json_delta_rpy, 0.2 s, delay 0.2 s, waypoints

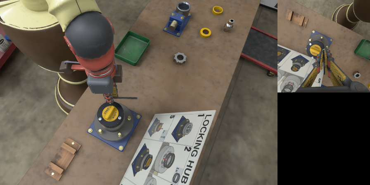R 474 -309 192, 0 -1 -100, -33 95 -1, 4. Camera 629 -487 726, -13 38 -91, 94 35 1

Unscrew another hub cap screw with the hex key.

{"arm": {"position": {"x": -1.3, "y": -3.1, "z": 0.1}, "rotation": {"roll": -0.4, "pitch": -0.2, "yaw": -27.5}, "grip": 0.00}}
